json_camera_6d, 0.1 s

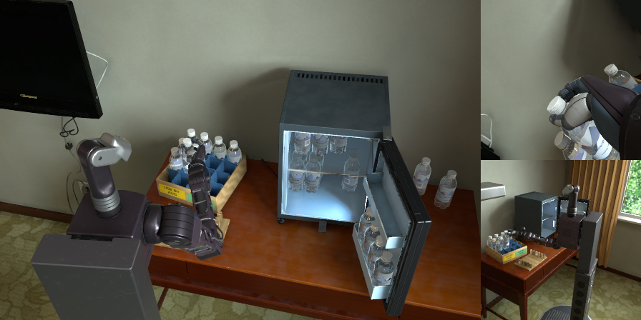R -206 -65 1879, -70 -47 54, 71 -51 48, 23, tips 12 22 104, 20 58 105, 5 56 105, -8 34 48, -18 34 43. Base. Camera 1425, -3 -75 -66
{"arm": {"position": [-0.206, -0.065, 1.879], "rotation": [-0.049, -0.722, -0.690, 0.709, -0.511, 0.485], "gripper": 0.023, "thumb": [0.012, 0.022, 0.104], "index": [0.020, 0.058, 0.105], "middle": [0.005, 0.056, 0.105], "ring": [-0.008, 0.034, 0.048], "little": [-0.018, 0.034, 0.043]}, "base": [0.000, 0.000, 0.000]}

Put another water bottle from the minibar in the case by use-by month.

{"arm": {"position": [-0.206, -0.061, 1.890], "rotation": [-0.063, -0.744, -0.665, 0.710, -0.502, 0.495], "gripper": 0.008, "thumb": [0.016, 0.041, 0.098], "index": [0.019, 0.047, 0.102], "middle": [0.005, 0.049, 0.102], "ring": [-0.008, 0.034, 0.048], "little": [-0.018, 0.034, 0.043]}, "base": [0.000, 0.000, 0.000]}
